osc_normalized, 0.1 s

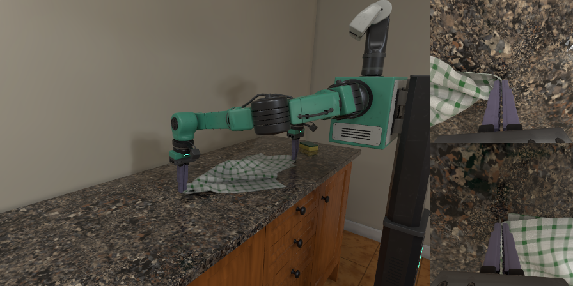R 368 -155 34, 0 0 -100, 12 99 0, 3. L 480 453 37, 8 -1 -100, 17 99 0, 3. Camera -171 1014 405, 65 -72 -24, -75 -67 0

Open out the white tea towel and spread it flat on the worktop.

[0.000, 0.000, 0.000, 0.000, 0.000, 0.000, 0.87, 0.001, 0.001, -0.005, 0.000, 0.000, 0.000, 0.51]
